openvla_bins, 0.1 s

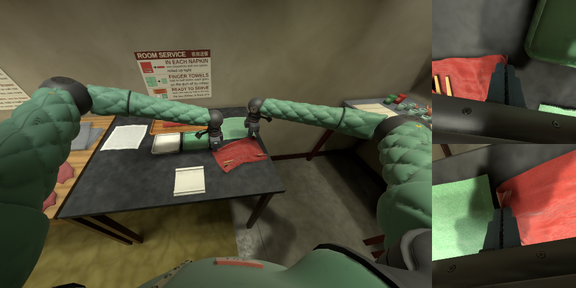R 207 -51 884, 0 69 72, 12 72 -69, 2. L -8 28 822, 1 69 73, -11 -72 68, 2. Base. Head -7 46. Camera 1442, 0 -69 -72

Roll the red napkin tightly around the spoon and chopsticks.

127 128 131 128 128 128 10 128 129 129 128 128 128 10 128 128 128 128 128
